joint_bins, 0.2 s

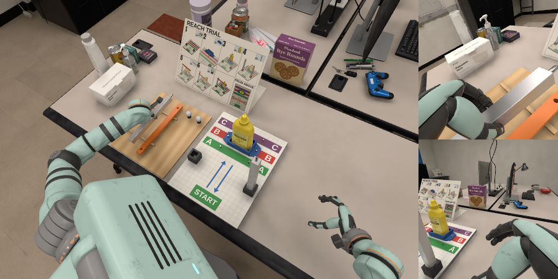R joints -2 62 12 133 90 -64 72, 405 -259 233, 7 69 -72, 99 -10 1, 68, tips 13 -1 104, 18 79 105, 4 80 106. L joints 32 59 -25 92 57 -96 140, 556 441 94, 34 -20 -92, -23 -97 12, 20, tips 13 -22 104, 18 -54 105, 3 -54 105. Torso joints 243. Base. Camera 97 -126 975, 44 28 -85, 46 -89 -6

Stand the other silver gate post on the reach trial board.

128 128 128 128 128 128 128 217 128 128 128 128 128 128 128 128 128 116 136 140 145 137 153 114 17 128 128 128 128 128 128 128 128 128 128 128 128 128
